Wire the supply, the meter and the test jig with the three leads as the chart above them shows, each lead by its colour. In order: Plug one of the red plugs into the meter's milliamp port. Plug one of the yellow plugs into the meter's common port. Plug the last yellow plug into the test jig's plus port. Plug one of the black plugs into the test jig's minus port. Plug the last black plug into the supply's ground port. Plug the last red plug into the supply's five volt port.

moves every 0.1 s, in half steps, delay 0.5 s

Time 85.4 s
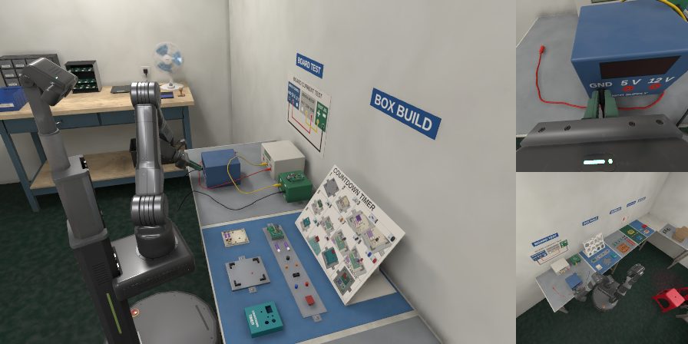C530 R430704611577560523528500404010e398589548

hold
hold
R520498504
R521496506
hold
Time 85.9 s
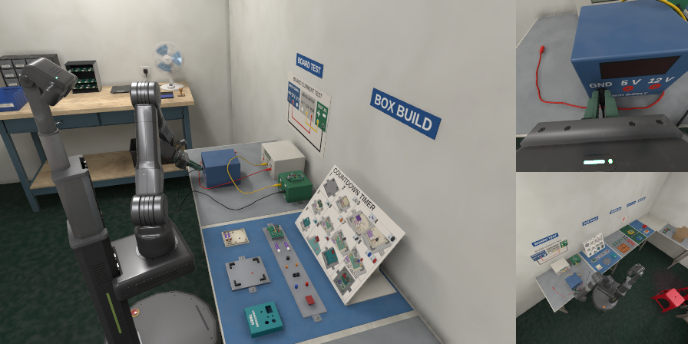C530 R430704611577560523528500404010e398589548

R520498504
R518498503
hold
R511500501
R504502499
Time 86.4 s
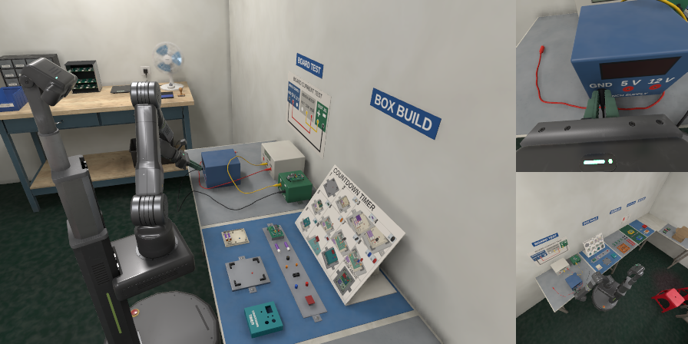C530 R431704611576561523528500404011e399589548

R500502497
R499502496
hold
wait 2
R499502496498500501520
hold
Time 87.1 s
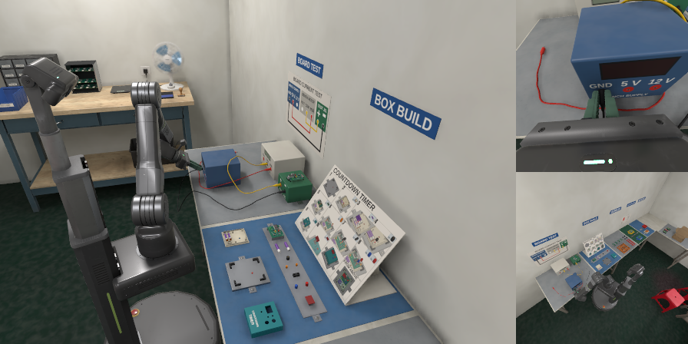C530 R431704611578559523529500404010e398589548

hold
hold
hold
hold
R499494498
R490480495
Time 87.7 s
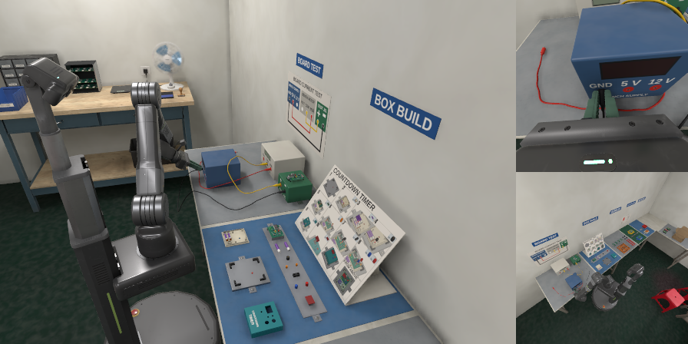C530 R431704611578558523529500404010e398589549

R479466491
R470452489
R464444491503498500500
R463448506506494500500
R465462527504492502500
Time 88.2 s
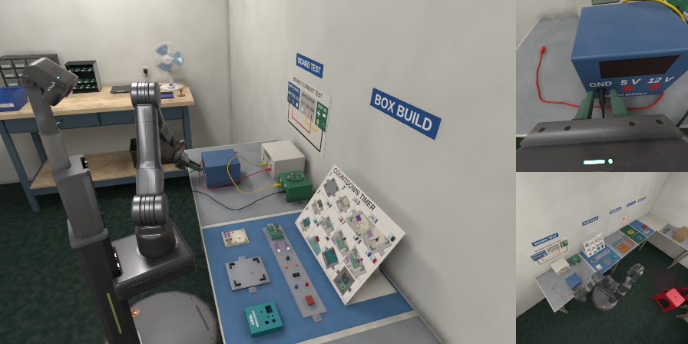C530 R430703611577559523529500404030e397588547

R468482559500494500500
R470498581496494498500
R470506597496494498500
R471506601496492498500
R472506603496492498500
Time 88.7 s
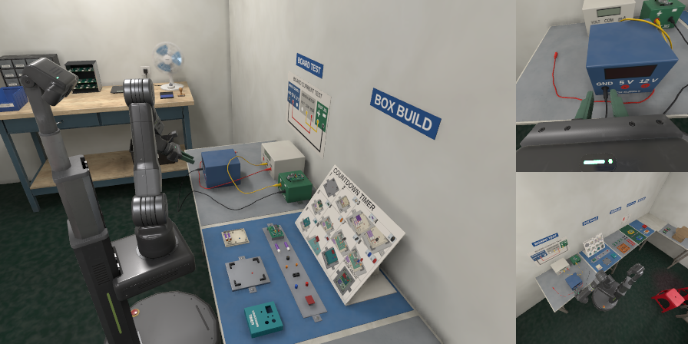C530 R419690613576559528533502405030e395584538

R476508602497494500500
R491510603
R512508600500500500500
R543508590503506500500
R569508575504510502500
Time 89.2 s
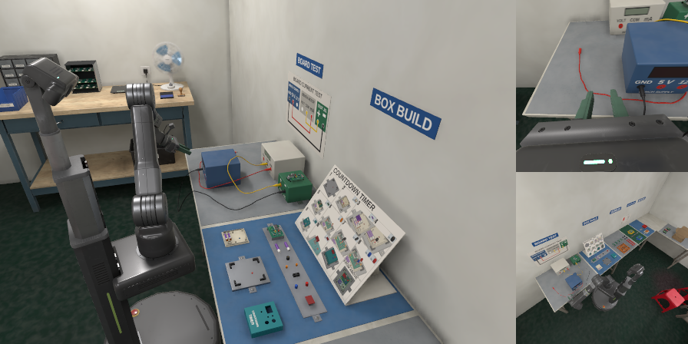C530 R412691638575559529538497407030e391593554

R591508557506510500500
R600506540506508500500
R605504531503506500500
R606504528
R604506529
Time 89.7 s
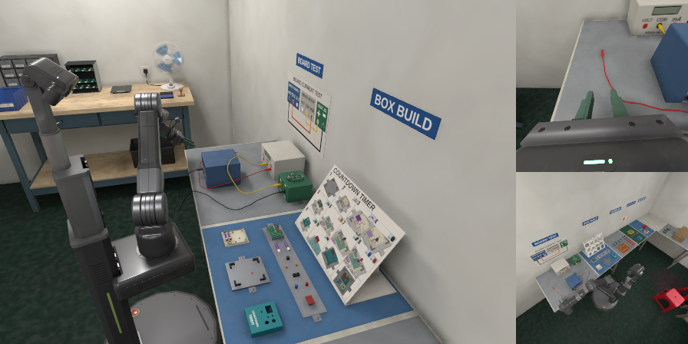C530 R418694663576559526534498406030e394608570

R600508528
R589516524
R572524520
R547528512
R525524505
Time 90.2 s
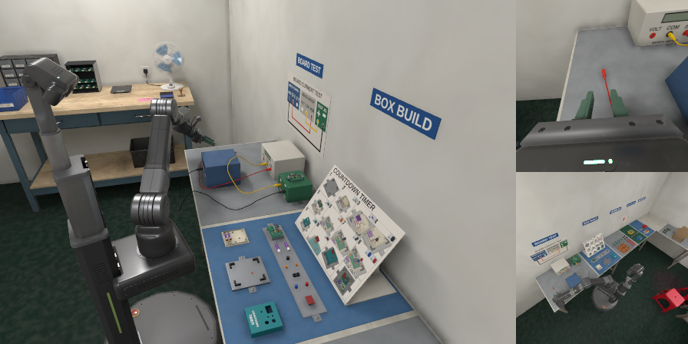C530 R449697674577559524530499405030e407615576

R508512501
hold
hold
hold
hold
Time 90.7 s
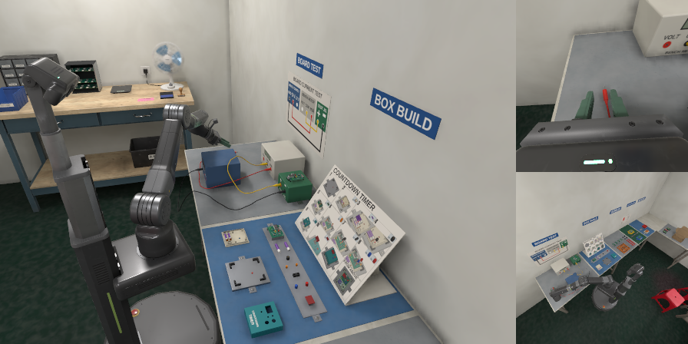C530 R463703678577559524530500405030e416622581

hold
hold
R497498497
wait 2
R500498497
R506508495500496500500
R513520494500492500500
R520532496502492499500
R520536499502494499500
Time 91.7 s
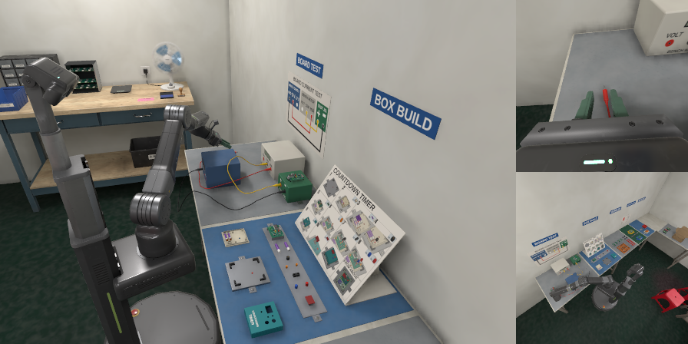C530 R463703678577559524530500405030e416622581

R516532500500496500500
R511520501
R506510500
hold
hold
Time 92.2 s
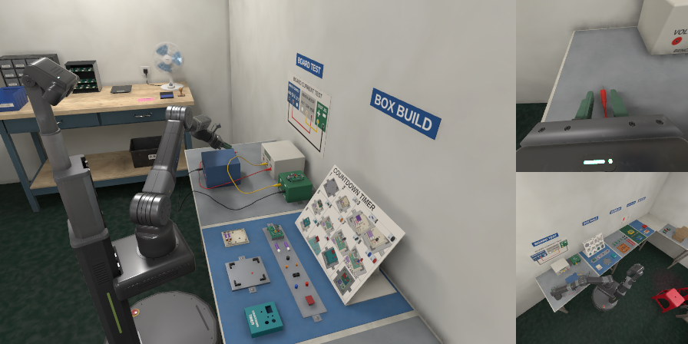C530 R467711677576559528535500406030e419623582

R500496497500500500470
hold
hold
hold
hold
hold
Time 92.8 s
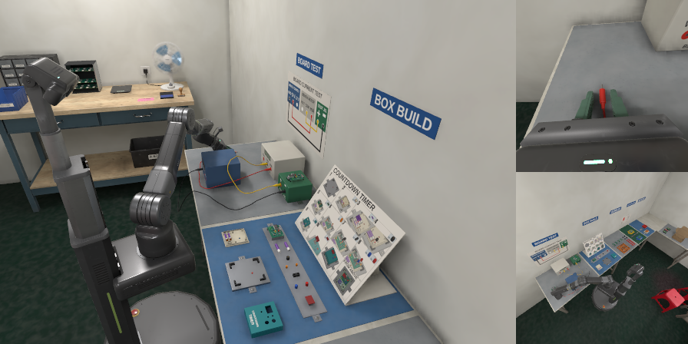C530 R469713678576559529536500407030e420625583

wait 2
R497478497
R493458495
R478440490
R461434486
R434448478
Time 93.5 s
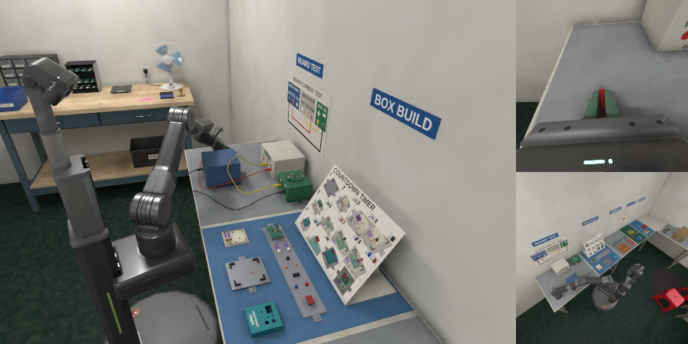C530 R469713678576559529536500407010e420625582

R412470470
R399484468
R395488466
R395492466
R396492465
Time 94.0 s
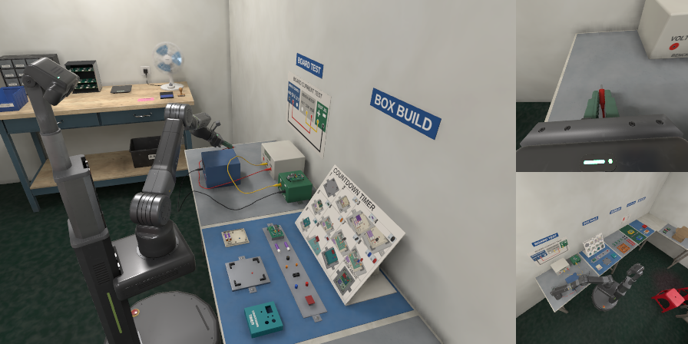C530 R460700675575559529536500407010e415616577

R397494462498496501500
R398492458497490500500
R411492442497488500500
R429492426497490500500
R457494410
